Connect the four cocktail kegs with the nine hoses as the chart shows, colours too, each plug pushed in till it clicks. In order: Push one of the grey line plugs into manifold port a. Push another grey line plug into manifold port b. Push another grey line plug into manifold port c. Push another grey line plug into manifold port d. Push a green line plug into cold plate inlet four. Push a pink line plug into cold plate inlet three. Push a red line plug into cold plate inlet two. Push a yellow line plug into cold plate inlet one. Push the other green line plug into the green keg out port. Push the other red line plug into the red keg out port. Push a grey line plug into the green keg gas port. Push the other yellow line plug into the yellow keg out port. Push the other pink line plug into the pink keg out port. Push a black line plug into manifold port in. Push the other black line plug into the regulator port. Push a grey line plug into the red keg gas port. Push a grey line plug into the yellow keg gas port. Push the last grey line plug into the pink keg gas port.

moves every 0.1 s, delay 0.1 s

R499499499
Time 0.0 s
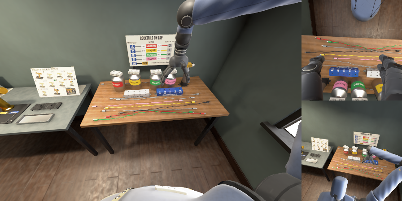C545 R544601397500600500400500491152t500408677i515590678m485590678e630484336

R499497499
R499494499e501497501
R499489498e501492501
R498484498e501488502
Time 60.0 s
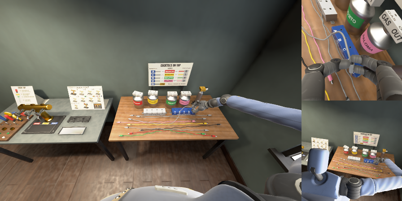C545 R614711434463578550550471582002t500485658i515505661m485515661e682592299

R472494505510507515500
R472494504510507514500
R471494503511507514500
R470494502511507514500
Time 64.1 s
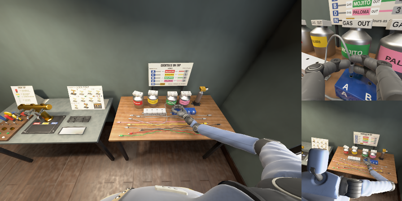C545 R572722449462519590592502539003t500485658i515505662m485515661e656641298

R500504499
R500505500
R499507499t500513493e494503504
R499508499t500515492i500486491m500485492
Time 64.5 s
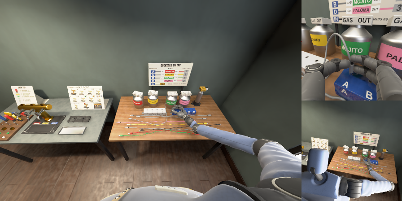C545 R572725449462519590592502539003t500485658i515505662m485515661e655643299

R499508499t500516490i500485490m500484491
R499510498t500517490m500483491
R499512499
hold
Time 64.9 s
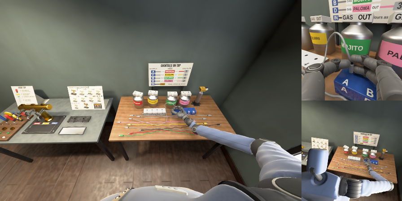C544 R572728450462519590592502539003t500485658i515505662m485515661e654644300

hold
R499504498
R499500498
R499499498
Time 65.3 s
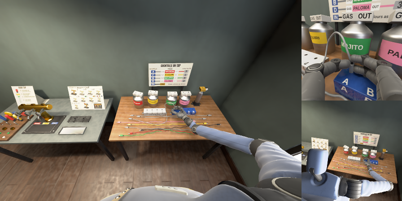C544 R572728450462519590592502539003t500485658i515505662m485515661e653644300

hold
hold
Rt500514491i500488491m500486492
R499499498t500505495i500500496m500495495
Rt500494500i500514498m500505498
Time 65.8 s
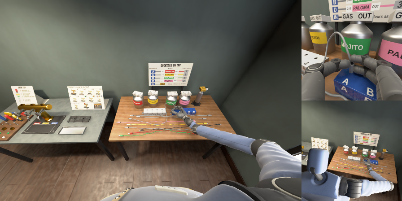C545 R572728449462519590592502539003t500485659i515505662m485515662e654644299

R500499496t500489502i500513499m500509499
R503495487t500488503i500517499m500510500
R508489478t500492501i500511500
R512485468t500498499i500506500m500502500e523484483
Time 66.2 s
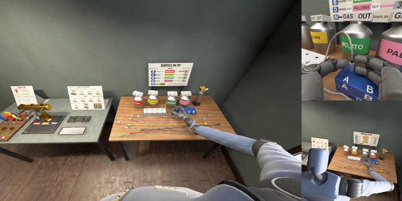C545 R572728448462520590592502539018t500478659i515517660m485520660e656643297

R515482460i500501500e528479479
R517480457499499498500i500499500e531475476
R517479457498499496500e531470476
R513477465496497492500
